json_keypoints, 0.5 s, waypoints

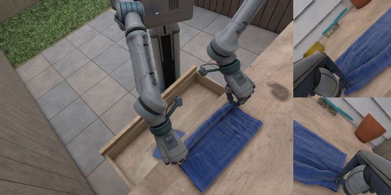R 775 -93 197, 2 -1 -100, 93 37 1, 0, tips 16 45 121, 16 60 122, 7 33 71, -8 29 64, -17 32 56. L 620 146 198, 2 1 -100, -89 -46 -2, 0, tips 16 -44 120, 16 -60 122, 7 -33 70, -8 -29 64, -17 -31 57. Camera 938 -114 799, -57 -8 -82, 12 98 -17
{"right": {"points": [773.4, -92.1, 317.4, 766.1, -96.6, 197.2, 784.7, -89.3, 197.5], "thumb": [15.9, 45.2, 121.1], "index": [16.2, 60.4, 121.9], "middle": [6.5, 33.3, 70.8], "ring": [-8.2, 29.0, 64.1], "little": [-17.0, 31.5, 55.9]}, "left": {"points": [617.9, 144.8, 318.1, 611.6, 141.8, 197.8, 629.4, 150.9, 198.3], "thumb": [16.0, -43.7, 120.1], "index": [16.2, -59.9, 121.7], "middle": [6.6, -32.8, 70.0], "ring": [-7.6, -28.7, 64.2], "little": [-17.0, -30.9, 56.5]}}

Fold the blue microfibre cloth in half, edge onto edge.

{"right": {"points": [785.3, -84.5, 302.9, 778.1, -89.0, 182.8, 796.7, -81.7, 183.1], "thumb": [18.0, 65.7, 110.8], "index": [19.4, 39.8, 114.8], "middle": [6.6, 32.6, 69.5], "ring": [-8.7, 29.3, 63.1], "little": [-16.0, 31.2, 57.0]}, "left": {"points": [631.2, 152.9, 303.8, 624.9, 149.8, 183.5, 642.7, 159.0, 184.1], "thumb": [18.1, -59.4, 111.5], "index": [18.8, -45.0, 117.1], "middle": [6.5, -32.7, 69.6], "ring": [-7.8, -29.0, 63.2], "little": [-16.5, -31.0, 57.1]}}
